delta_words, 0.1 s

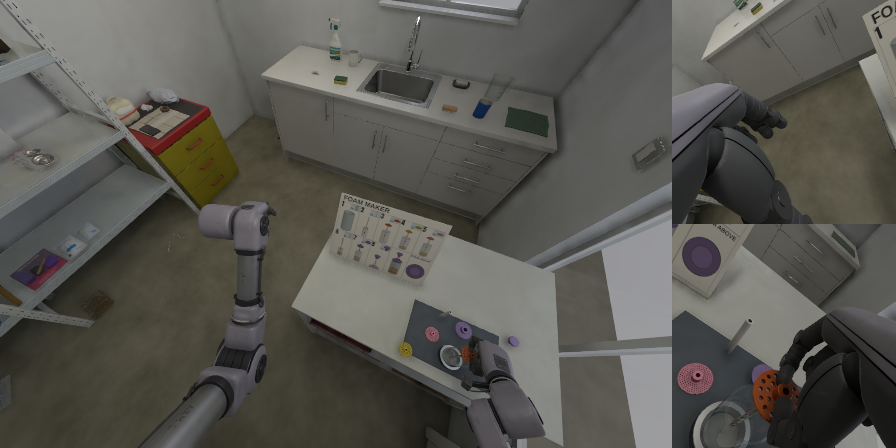R 410 785 26, 3 100 5, 44 -6 90, 3, tips 15 32 108, 22 56 110, 5 45 63, -12 43 56, -28 40 50. L -218 599 362, 0 100 0, -11 0 -99, 96, tips 15 12 123, 26 -105 124, 5 -106 125, -16 -106 122, -40 -102 103. Base. Camera 942, 0 85 53, 100 0 0

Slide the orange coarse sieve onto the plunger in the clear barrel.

R right 0 close 3t503509497i499491495m500500500r500500500l500499501 B500500500
